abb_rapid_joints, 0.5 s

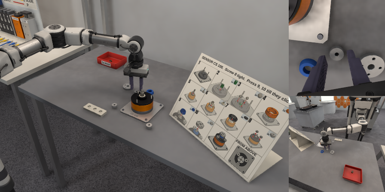R joints -8 94 95 77 -95 -86 -90, 762 -309 38, 0 0 -100, -35 94 0, 34. Torso joints 662. Base. Camera -76 -909 693, 69 46 -57, 55 -83 0
MoveAbsJ [-8.1,93.5,94.5,77.4,-94.6,-86.2,-89.5], vmax, fine, tool0;
g_MoveTo 34.3;
Set_torso [661.9];
Set_base [0.0,0.0,0.0];

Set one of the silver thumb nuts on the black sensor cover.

MoveAbsJ [-7.8,91.7,95.4,77.2,-93.1,-85.0,-89.6], vmax, fine, tool0;
Set_base [-0.2,0.1,0.0];
